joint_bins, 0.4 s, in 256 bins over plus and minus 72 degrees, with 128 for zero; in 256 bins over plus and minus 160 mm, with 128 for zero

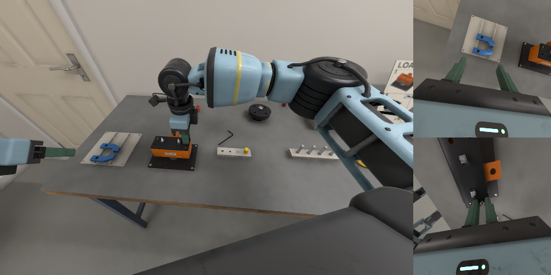R joints 124 15 -94 85 -83 89 -2, 524 -28 96, 0 0 -100, 95 -30 0, 14. L joints 148 75 -114 129 -104 62 43, 497 313 159, 57 -15 -81, -26 -97 -1, 66. Torso joints 402. Base. Head -14 47. Camera 193 -19 446, 66 -16 -73, -24 -97 0

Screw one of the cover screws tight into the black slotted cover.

129 128 127 128 129 128 98 32 128 128 128 128 128 128 128 154 127 128 128 128 128 128
